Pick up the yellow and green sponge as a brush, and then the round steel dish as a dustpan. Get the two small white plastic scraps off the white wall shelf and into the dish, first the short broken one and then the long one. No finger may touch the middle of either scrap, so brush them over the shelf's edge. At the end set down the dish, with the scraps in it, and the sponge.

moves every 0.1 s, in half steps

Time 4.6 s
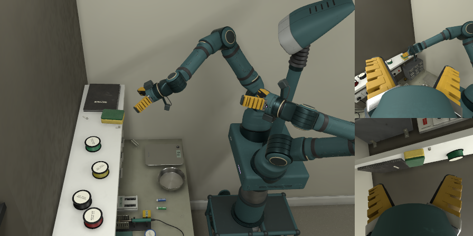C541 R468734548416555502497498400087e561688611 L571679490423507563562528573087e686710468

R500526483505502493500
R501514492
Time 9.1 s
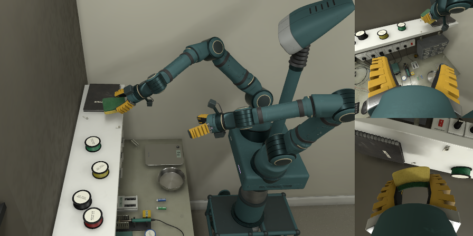C541 R449736546418557503524539411049e549698603 L526725496415548523534516593079e649678481

R500500500563456497500 L450600510496486488497
R500500500563456497500 L455604514498488489500
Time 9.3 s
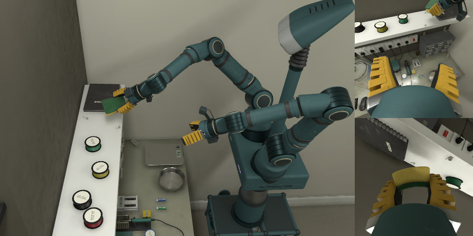C541 R449736546418558503534553422049e549698603 L522732497416551520531516594077e638676479

R500500500562456499500 L457606512498488489500
R499500497560456498500 L463604514499490491500
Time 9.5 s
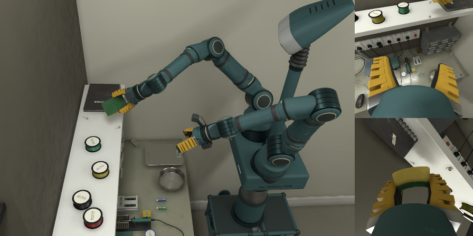C541 R449736546418557503548571449049e549698603 L516746499418556515527515595076e627676476

R500498500563456497500 L467606516500490494496
R499500502563458497500 L470606519500492494500
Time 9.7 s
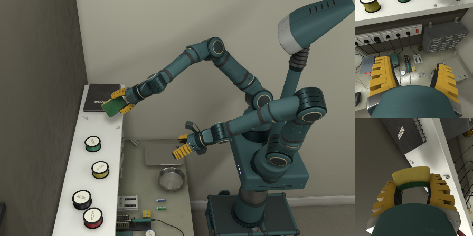C541 R449736546418557503555580474049e549698603 L512758500419558512524514596073e615676477

R499500502562458499500 L474608518503492492500e380512525
R498500499562456499500 L479608518505492493500
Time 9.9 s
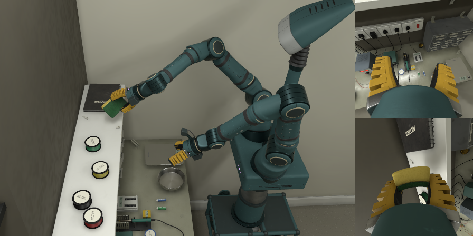C541 R449736546418557503557582502049e549698603 L509769502420560510522513597073e602677481

R501500498563456497500 L485608518506492494496
R501500498563456497500 L489608524508494494500
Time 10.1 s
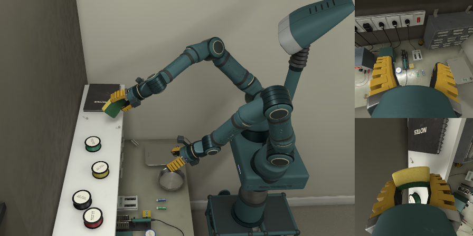C541 R449736546418557503556580523049e549698603 L508778503421561509520511597071e589680482

R500500500561458496500 L492608527508494494500
R500500500563456497500 L496610528510494495500
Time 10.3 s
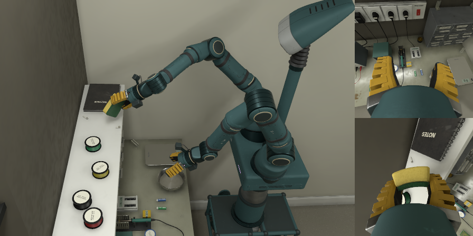C541 R449736546418557503549568555049e549698603 L507792507423563509517507598070e577686483

R500500500560458498500 L500606530512494496496e396578494
R499500502562458499500 L506606532516492497500e405594470
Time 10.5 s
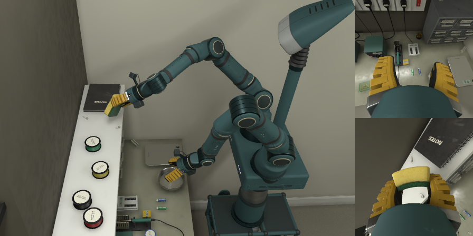C541 R449736546418557503539552576049e549698603 L506804510423564510515502599067e565694483

R500500500560458498500 L511604534518492496497e416610451
R501500498556460497500 L516606538520490497500e424628439
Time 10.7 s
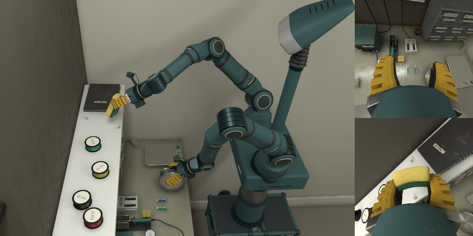C541 R449736546418557503526533591049e549698603 L508815514424564512512495599066e556706478

R500500500546468497500 L520598539522490497497e439636438
R500500500534476500500 L529598544527488497500e450650437
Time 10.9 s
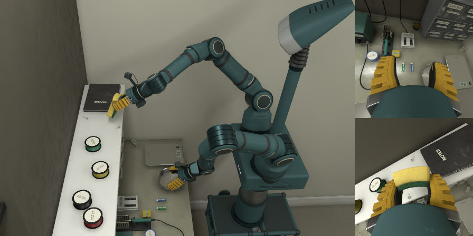C541 R449736546418557503515516598049e549698603 L509826518424564514507487599064e549720472

R500498500522484499500 L532592548530488498497e469664433
R500500500511494500500 L534582548530486498500e489672435
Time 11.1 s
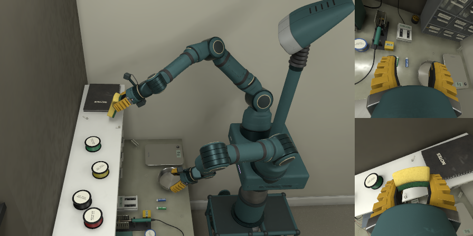C541 R449736546418557503508508599049e549698603 L513836523424563517502477597062e545737466

R500500500504498499500 L536574547532484499500e506670443
L537560545532482499500e522662451
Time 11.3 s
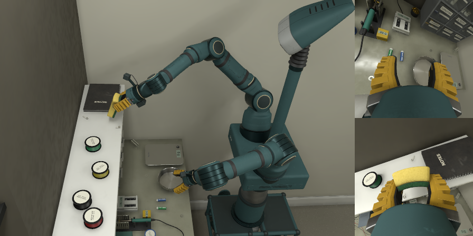C541 R449736546418557503508506600049e549698603 L516844528423561519496466594062e545755459

L538548541530482498496e529642466
L534536536526484499500e532618475
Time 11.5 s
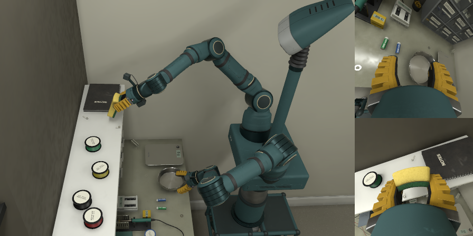C541 R449736546418557503508506600049e549698603 L520849533423560521489456589059e548770455

L528528529523486500500e536602481
L522522523517490500500e533580484
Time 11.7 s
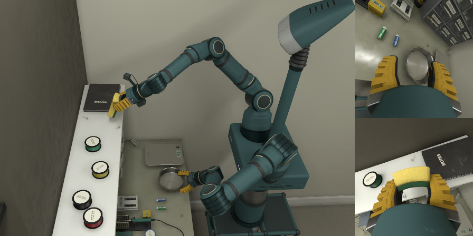C541 R449736546418557503508506600049e549698603 L524852536422558521484448584059e552781453

L514512514511494500500e527554490
L506506506504496499500
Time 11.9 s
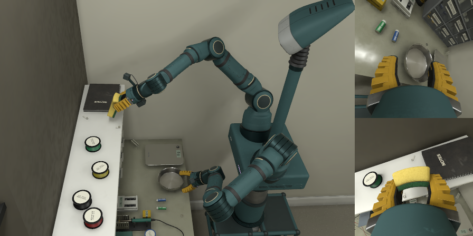C541 R449736546418557503508506600049e549698603 L525854538421557522482445581059e555787452

hold
hold
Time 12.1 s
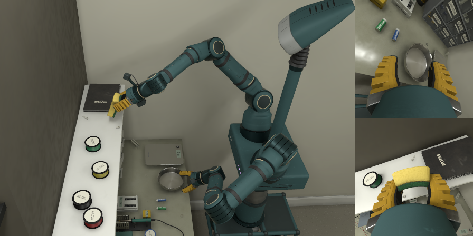C541 R449736546418557503508506600049e549698603 L525854538421557521481444581059e555789452

hold
L495508502500500500477
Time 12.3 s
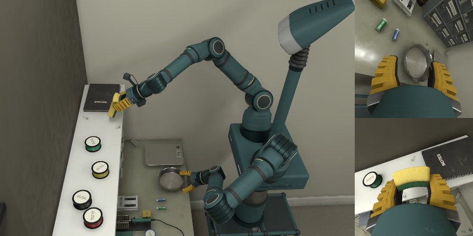C541 R449736546418557503508506600049e549698603 L525854538421557521481444581059e555788452

L490518505500500500476
L480532508
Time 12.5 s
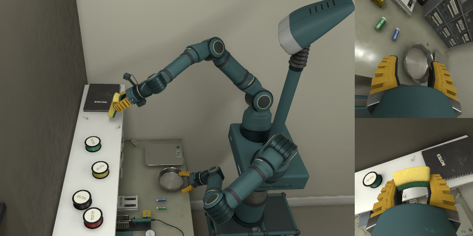C541 R449736546418557503508506600049e549698603 L524857539421557521481444581059e555790453

L476540508
L478544509500500500474
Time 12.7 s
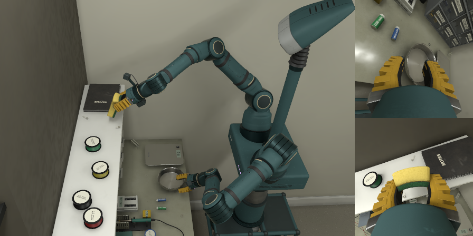C541 R449736546418557503508506600049e549698603 L521861540421557521481444581034e555792455

L481544506500500500488
L486540503
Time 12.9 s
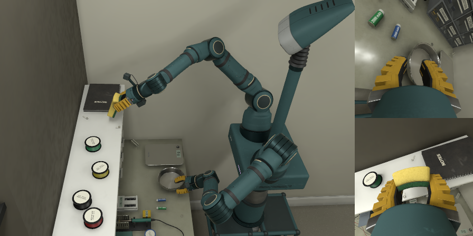C541 R449736546418557503508506600049e549698603 L519865540421557521481444581029e555795456

L489536502500502500495
L493530502e499512510
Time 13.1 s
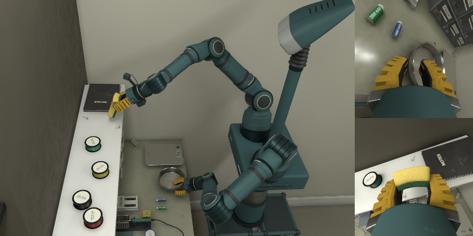C541 R449736546418557503508506600049e549698603 L518870540421557522482444581026e555797457

L495522502e499508510
L497512501e500506506
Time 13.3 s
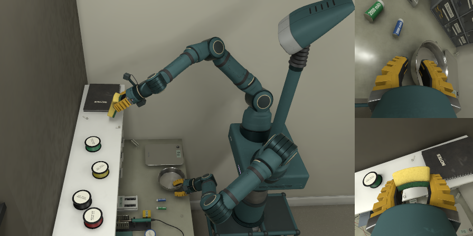C541 R449736546418557503508506600049e549698603 L518871541421557522482444581025e555798458

hold
hold
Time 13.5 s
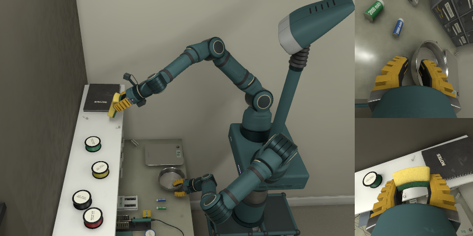C541 R449736546418557503508506600049e549698603 L517872541421557522482444581025e555799459

L498502499501500498475
hold
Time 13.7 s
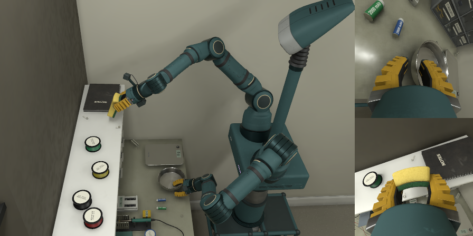C541 R449736546418557503508506600049e549698603 L517872541421558522482444581025e555798459

hold
hold
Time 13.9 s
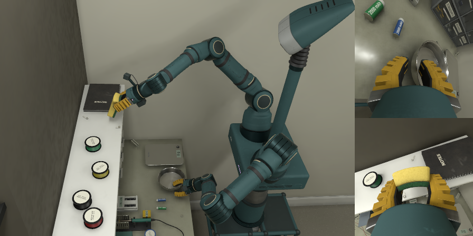C541 R449736546418557503508506600049e549698603 L517872541421558522481444581018e555798459

L500500500
hold
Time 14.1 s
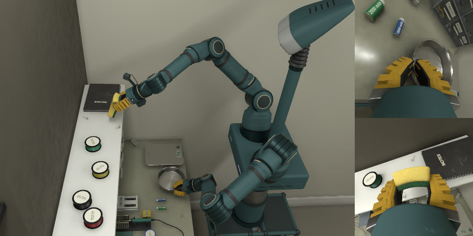C541 R449736546418557503508506600049e549698603 L517872541421558522481444581002e555798459

hold
L500498500501500503500
